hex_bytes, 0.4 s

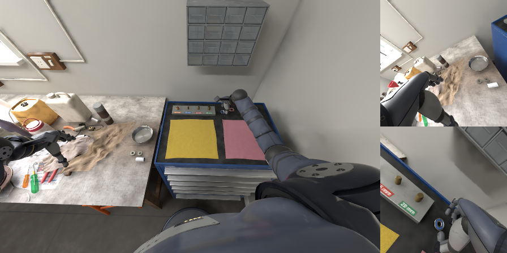R 216 595 598, 0 100 0, -5 0 100, 28, tips 16 17 106, 16 77 108, 6 43 74, -10 40 66, -21 39 59. L -470 451 236, 0 100 0, 34 0 -94, 96, tips 15 12 123, 21 -106 124, 4 -106 125, -13 -107 122, -28 -104 102. Base. Head -20 52. Camera 1576, 0 79 62, 100 0 0

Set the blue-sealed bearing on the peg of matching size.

7F580791D800800800B6A800800800800800800800800800800800800800800800800800800800800800000800800800800800800800800800800800800800800800800800800800800
